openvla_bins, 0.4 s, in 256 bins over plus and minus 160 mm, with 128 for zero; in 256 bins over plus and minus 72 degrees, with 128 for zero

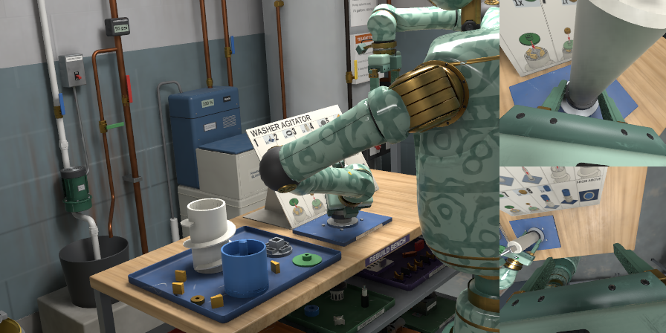R 386 -200 1800, 8 96 25, 62 -25 75, 110. L 247 117 1689, -3 37 93, 99 -10 7, 58. Base. Camera 613, -8 -96 -25

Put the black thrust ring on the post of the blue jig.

128 128 128 128 128 128 255 129 136 130 128 128 128 172 128 128 128
